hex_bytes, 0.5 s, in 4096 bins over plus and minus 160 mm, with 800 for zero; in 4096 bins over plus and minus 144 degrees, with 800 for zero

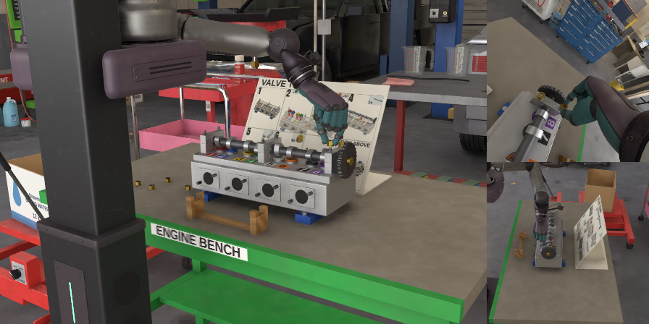R 187 310 1277, 0 100 0, 81 0 -58, 2, tips 15 35 124, 16 59 125, 7 45 62, -10 43 56, -22 42 51. Base. Camera 499, -1 27 96, 100 3 0

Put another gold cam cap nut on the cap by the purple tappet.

80080A84A800800800FFF800800800800800800800800800800800800800800800800800800
